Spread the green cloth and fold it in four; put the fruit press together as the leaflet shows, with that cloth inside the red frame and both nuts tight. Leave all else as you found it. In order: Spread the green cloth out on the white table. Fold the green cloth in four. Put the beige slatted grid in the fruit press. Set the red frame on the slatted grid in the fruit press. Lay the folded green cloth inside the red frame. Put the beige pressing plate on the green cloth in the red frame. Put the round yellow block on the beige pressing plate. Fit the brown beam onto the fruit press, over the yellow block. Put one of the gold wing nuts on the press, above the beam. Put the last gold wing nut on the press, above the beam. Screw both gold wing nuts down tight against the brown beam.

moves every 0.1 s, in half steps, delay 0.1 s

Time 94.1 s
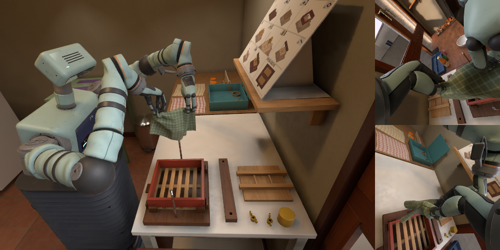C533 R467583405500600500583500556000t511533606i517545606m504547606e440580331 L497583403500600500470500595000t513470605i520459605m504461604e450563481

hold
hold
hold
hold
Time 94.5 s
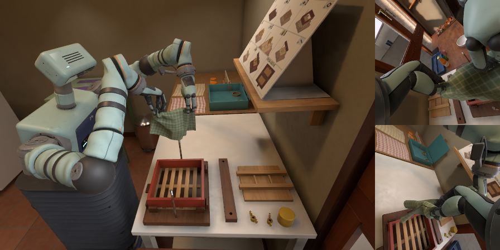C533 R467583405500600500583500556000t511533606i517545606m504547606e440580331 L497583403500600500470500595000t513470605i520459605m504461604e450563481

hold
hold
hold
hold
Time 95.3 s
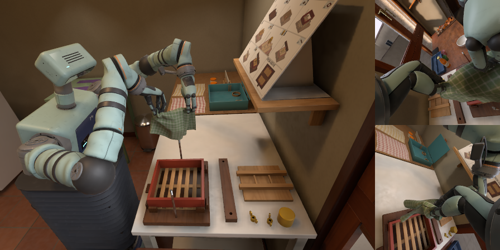C533 R467583405500600500583500556000t511533606i517545606m504547606e440580331 L497583403500600500470500595000t513470605i520459605m504461604e450563481

hold
hold
hold
R500520500 L500520500
R502546496 L503546498e510520508
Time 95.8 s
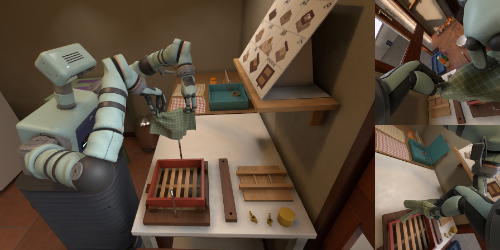C533 R467584405500600500583500556000t511533606i517545606m504547606e440580331 L497584403500600500470500595000t513470605i520459605m504461604e450563481

R505564494e504566488 L507564495
R508574494e503574491 L507574495
R508580494e499576491 L507580495
R505578494e494576492 L507578495
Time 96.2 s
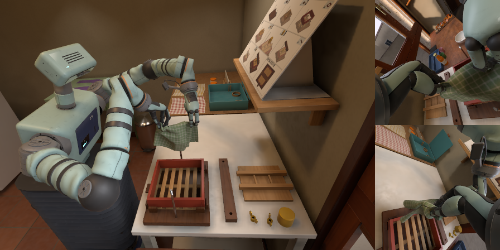C533 R469599404500600500583500556000t511533606i517545606m504547606e440592328 L499599402500600500470500595000t513470605i520459605m504461604e452569483

R503572491e489572491 L503572491
R501568487e482568488 L501568484
R500560478e476562483 L500560478
R497554471e471556479 L496552473
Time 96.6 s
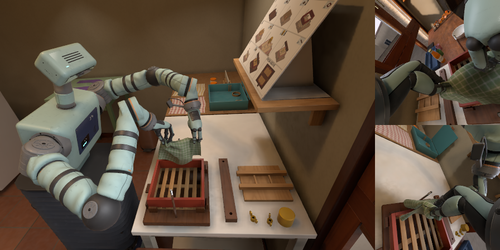C533 R470616401500600500583500556000t511533606i517545606m504547606e437607325 L500616399500600500470500595000t513470605i520459605m504461604e455577483

R495548467e469552476 L495550467
R493546466e464550476 L493546466
R492544464e461548476 L492544464
R491542462 L491542462
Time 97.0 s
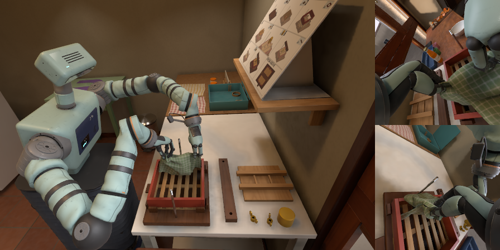C533 R469628393500600500583500556000t511533606i517545606m504547606e430618320 L500628391500600500470500595000t513470605i520459605m504461604e456583477

R490542461 L490542461
R490540458 L490540461
R490540458 L489540459
R489540459 L489540459
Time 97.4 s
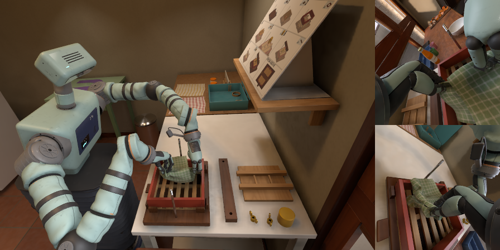C533 R468638384500600501583500556000t511533606i517545606m504547606e419627313 L498638382500600500470500595000t513470605i520459605m504461604e455589468

R490540458e448538487 L490538461
R492540460e450538491 L490538461
R491536465e455530492 L491536465
R491528470e462522494 L492528471
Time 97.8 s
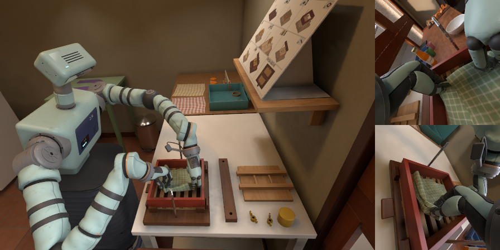C533 R466647374500600501583500556000t511533606i517545606m504547606e407635309 L496647372500600500470500595000t513470605i520459605m504461604e452596457

R496514483 L494512485
L494502499
hold
R498496504
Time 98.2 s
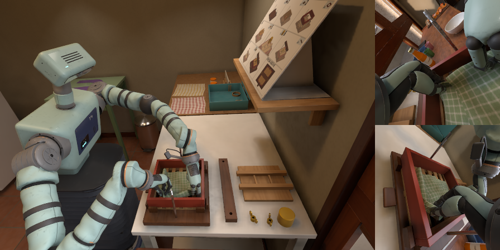C533 R466650371500600500583500556000t511533606i517545606m504547606e402637308 L496650369500600500470500595000t513470605i520459605m504461604e449599452

L497496502
hold
hold
R498496504
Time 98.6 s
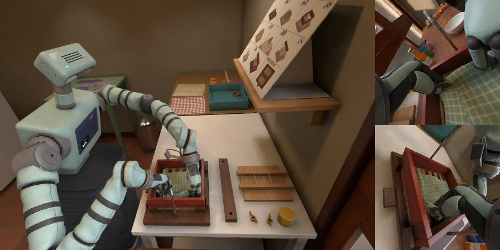C533 R466650371500600500583500556000t511533606i517545606m504547606e402637308 L496651369500600500470500595000t513470605i520459605m504461604e449599452

hold
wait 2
Lt501485494i497508496m500501499
Lt500495498i498499500m499492501
Lt500507499i499486501m499486500
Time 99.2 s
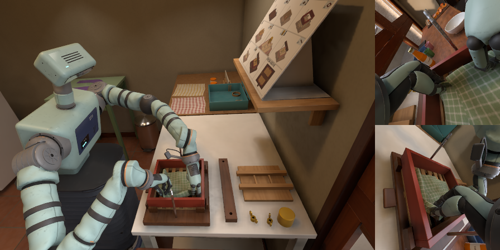C533 R466650371500600500583500556000t511533606i517545606m504547606e402637308 L496650369500600500470500595000t513469605i520459605m504461604e449599452

Lt500512500i500484500m500484500
Lt500513500i499484499m500485500
L497496502t500508500i499491499m500488501
Lt500503500m500491501
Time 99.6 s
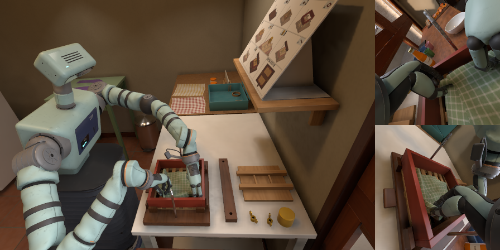C533 R466650371500600500583500556000t511533606i517544606m504547606e402637308 L496650369500600500470500595021t513478605i519444605m504445604e449599452

Li499499500m500492501
Lm500492501
hold
hold
hold
